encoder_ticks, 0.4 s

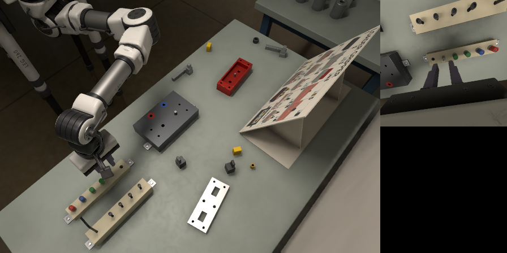R joints -27 101 85 92 79 95 110, 746 -183 90, 0 1 -100, 7 -100 -1, 25. Torso joints 575. Base. Camera 1132 -212 823, -37 34 -87, 70 72 -2
1739,3197,3013,3100,2946,3128,3298,25,575,0,0,2048

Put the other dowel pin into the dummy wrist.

1735,3177,3033,3114,2967,3107,3293,25,575,0,0,2048
